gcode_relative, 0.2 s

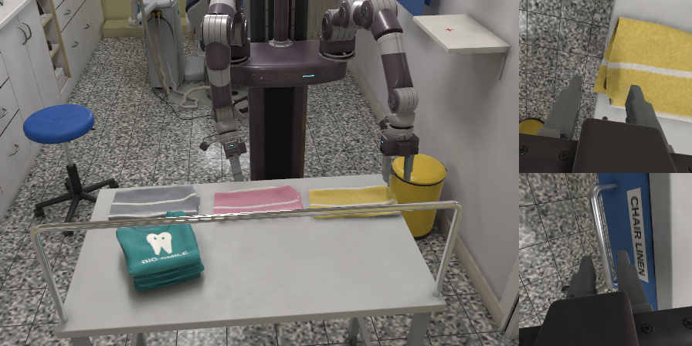R 418 -194 766, 57 17 -80, 81 0 58, 26. L 611 252 878, 20 0 -98, -1 -100 0, 50. Base. Camera 1737 -233 1696, -82 7 -57, 9 100 -1

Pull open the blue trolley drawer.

T1 G91 G1 X4.8 Y2.0 Z-8.8
